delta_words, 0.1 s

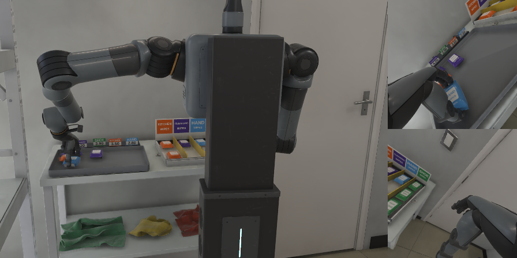R 390 259 1530, 0 100 0, -10 0 99, 96, tips 17 -13 122, 29 106 123, 6 107 125, -18 107 121. L -472 468 1353, 0 100 -1, 1 -1 -100, 60, tips 17 -9 124, 27 -85 125, 6 -85 125, -13 -41 61. Base. Camera 511, 0 24 97, 100 -2 0

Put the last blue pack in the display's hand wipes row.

R right 1 L right 26 up 33 away 12 tipaway 0 close 17t500496500i500503500m500503499r500499499
